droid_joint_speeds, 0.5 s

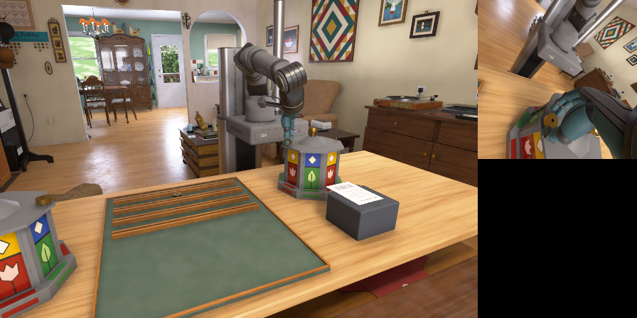R joints 43 63 50 57 -22 106 -142, 473 -121 162, 0 0 -100, -78 63 0, 31, tips 13 17 104, 20 61 105, 5 61 105. Torso joints 582. Base. Camera 1178 -589 381, -87 38 -32, 40 92 -2

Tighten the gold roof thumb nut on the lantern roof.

[-0.01, 0.01, -0.01, 0.01, -0.02, -0.02, -0.02, 0.62, -0.002, 0.002, 0.001, 0.000, 0.000, 0.002, 0.000, 0.000, 0.000, 0.000, 0.000, 0.000, 0.000]
